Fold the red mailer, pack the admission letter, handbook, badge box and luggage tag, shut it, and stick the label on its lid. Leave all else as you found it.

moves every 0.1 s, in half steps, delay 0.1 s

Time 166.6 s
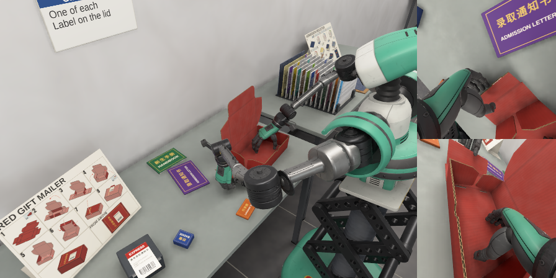C537 R559731533497600500402497479083t515498624i521595626m504596625r487596621l473595607e653641561 L512722477551567554547426548041t515481625i521425625m504425625r487424622l473422609e529648387

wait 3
Lt500497500i500503500m500503500r500503500l500504500
Lt500495500i500505500m500505500r500505500l500506500
Lt500495500m500505500r500505500l500506500
Lt500495500i500505500m500505500r500505500l500506500
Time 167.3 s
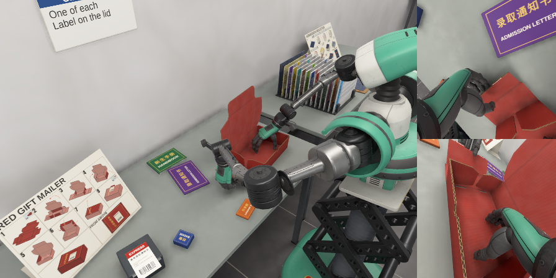C537 R559731533497600500402497479083t515498625i521595626m504596625r487596621l473595607e653641561 L512722477551567554547426548034t515477625i521428625m504428625r487428622l472427609e529648387

Lt499496500i500505500m500505500r500505500l500505500
Lt499496500i500505500m500505500r500505500l500505500
Rt506511501 Lt500495500i500505500m500505500r500505500l500505500
Lt500495500i500505500m500505500r500505500l500505500
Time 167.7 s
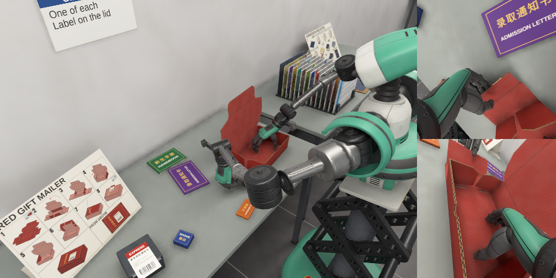C537 R559731533497600500402497479083t515498625i521595626m504596625r487596621l473596607e653641561 L512722477551567554547426548023t515472625i521434625m504435625r487434622l472433609e529648387

Lt500495500i500505500m500505500r500505500l500505500
Lt500495500i500505500m500505500r500505500l500504500
Lt500495500i500505500m500505500r500505500l500505500
Lt500495500i500505500m500505500r500505500l500505500
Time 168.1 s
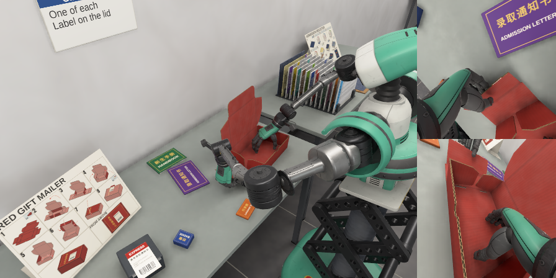C537 R559731533497600500402497479083t515498624i521595626m504596625r487596621l473596607e653641561 L512722477551567554547426548010t515466625i521441625m504441625r487440622l472439609e529648387

Lt500495500i500506500m500505500r500505500l500505500
Lt500495500i500506500m500506500r500506500l501505500
Lt500495500i500505500r500505500
Lt501492497i500504498m500501499r500505500l500504500
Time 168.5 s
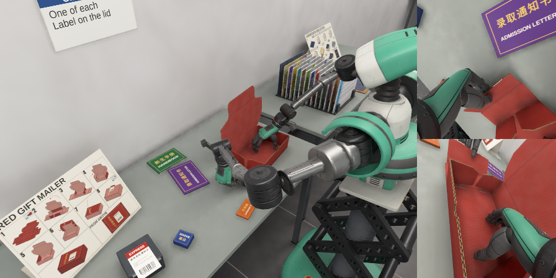C537 R559731533497600500402497479083t515498624i521595626m504596625r487596621l473596607e653641561 L512722477551567554547426548000t515462625i521446626m504447626r487447622l472446609e529648387

L500500502498500500500t502484493i499508496m500502497
L501496506493500505500t502478490i499511495m501504497r501504498
L503492508489500511500i499511495r501505498
L505490511485500515500m500505498l501501500
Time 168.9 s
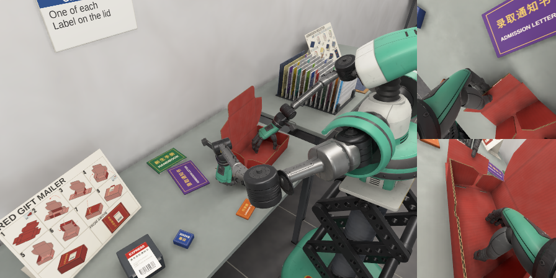C537 R559731533497600500402497479083t515498624i521595626m504596625r487596621l473596607e653641561 L512721478549570552549429550000t515460624i521447626m504447625r487449622l472449609e528648388

L505492511485500515500m500505498r501504498
L507492513485500515500r501505498
L509492515483498514500r501504498e491492527
L509492515483498514500e491492533
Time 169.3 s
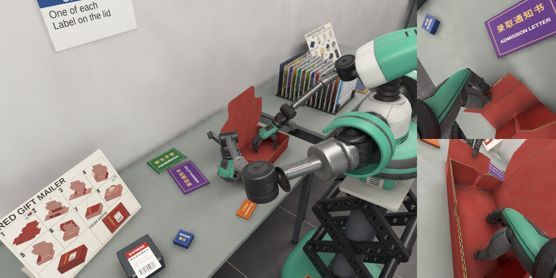C537 R559731533497600500402497479083t515498624i521595626m504596625r487596621l473596607e653641561 L514719479542580544556440557000t515460624i522447625m504448625r487449622l473449609e527647392

Rt506511502 L508492517485500515500e491494535
L510492517484500517500
L510494517482500516500
L510496519483500514500
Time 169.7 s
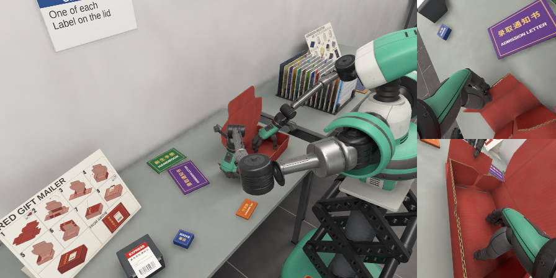C537 R559731532497600500402497479083t515497625i521595626m504596625r487596621l473596607e653641561 L515718481532588534562453564000t515460624i522447625m504448625r487450622l473450609e525646398

L512496521483500514500
L518496526480500520500
L521498530476498524500
L521502532473498526500
